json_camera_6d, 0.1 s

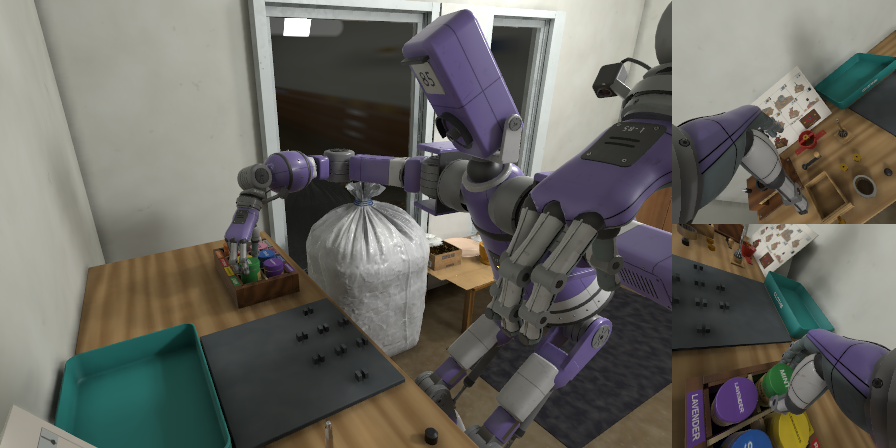R -220 101 970, 4 93 37, -30 36 -88, 43, tips 15 17 124, 24 75 125, 6 75 125, -10 43 56. L 181 56 311, 3 93 36, 93 -16 34, 96, tips 15 12 123, 21 -106 124, 4 -106 125, -13 -107 122. Base. Camera 528, -3 -93 -36
{"right": {"position": [-0.220, 0.101, 0.970], "rotation": [0.954, 0.075, -0.291, -0.297, 0.362, -0.883], "gripper": 0.043, "thumb": [0.015, 0.017, 0.124], "index": [0.024, 0.075, 0.125], "middle": [0.006, 0.075, 0.125], "ring": [-0.010, 0.043, 0.056]}, "left": {"position": [0.181, 0.056, 0.311], "rotation": [-0.372, -0.322, 0.871, 0.928, -0.159, 0.338], "gripper": 0.096, "thumb": [0.015, 0.012, 0.123], "index": [0.021, -0.106, 0.124], "middle": [0.004, -0.106, 0.125], "ring": [-0.013, -0.107, 0.122]}, "base": [0.000, 0.000, 0.000]}

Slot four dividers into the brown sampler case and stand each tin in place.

{"right": {"position": [-0.219, 0.113, 0.975], "rotation": [0.954, 0.076, -0.290, -0.297, 0.361, -0.884], "gripper": 0.028, "thumb": [0.016, 0.035, 0.121], "index": [0.023, 0.066, 0.124], "middle": [0.006, 0.066, 0.122], "ring": [-0.010, 0.042, 0.057]}, "left": {"position": [0.181, 0.056, 0.311], "rotation": [-0.372, -0.322, 0.871, 0.928, -0.159, 0.338], "gripper": 0.096, "thumb": [0.015, 0.012, 0.123], "index": [0.021, -0.106, 0.124], "middle": [0.004, -0.106, 0.125], "ring": [-0.013, -0.107, 0.122]}, "base": [0.000, 0.000, 0.000]}
